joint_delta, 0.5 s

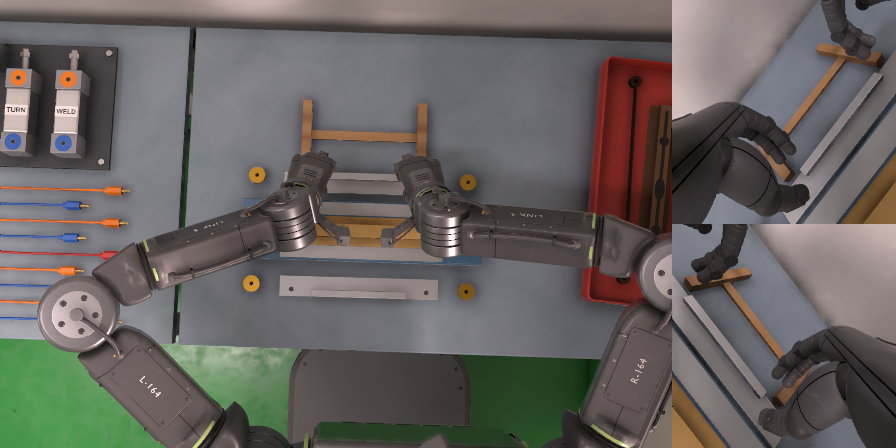R joints 110 24 -111 113 67 -63 83, 490 1 80, -5 -1 -100, 96 26 -5, 28, tips 13 19 105, 20 60 106, 6 60 105, -8 34 55, -18 32 49. L joints 111 51 -114 123 66 -59 65, 490 144 80, -6 1 -100, -96 26 6, 28, tips 13 -19 104, 20 -59 105, 6 -59 105, -8 -34 54, -18 -33 49. Torso joints 599. Base. Camera 300 108 1240, 11 1 -99, 3 -100 0

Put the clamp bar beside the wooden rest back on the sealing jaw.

R443471478422468540478500t500500500i500500500m500500500r500500500l501500499 L439456486427457545503501t500500500i500499500m500500500r500500501l501500501 B500500500
